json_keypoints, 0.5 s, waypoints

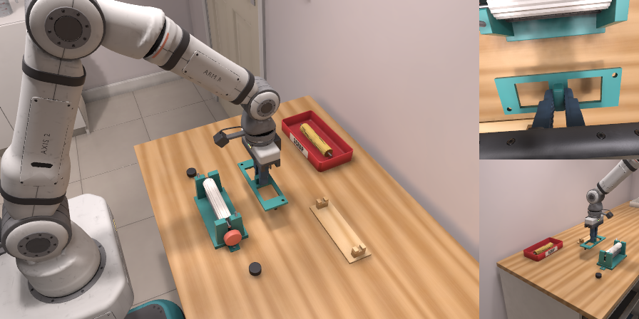R 533 -5 95, 0 0 -100, 4 100 0, 13. Base. Camera 258 -594 750, 26 69 -68, 91 -41 -7
{"arm": {"points": [532.8, -5.2, 214.7, 532.6, -21.7, 94.7, 534.0, 11.5, 94.8]}, "base": [0.0, 0.0, 0.000]}

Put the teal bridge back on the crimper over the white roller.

{"arm": {"points": [433.1, -1.6, 261.9, 432.9, -11.4, 141.9, 433.8, 8.6, 141.9]}, "base": [0.1, 0.0, 0.000]}
